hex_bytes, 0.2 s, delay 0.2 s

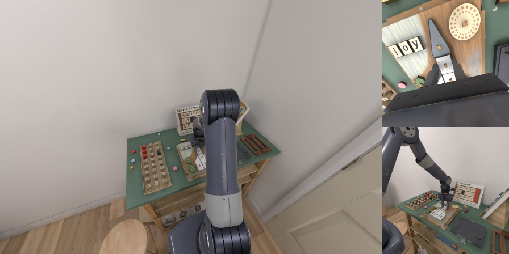R 52 656 530, 1 100 -2, 94 0 35, 35. Base. Camera 702, 0 65 76, 100 0 0

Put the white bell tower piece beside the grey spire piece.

800800800800800800FFF800800800
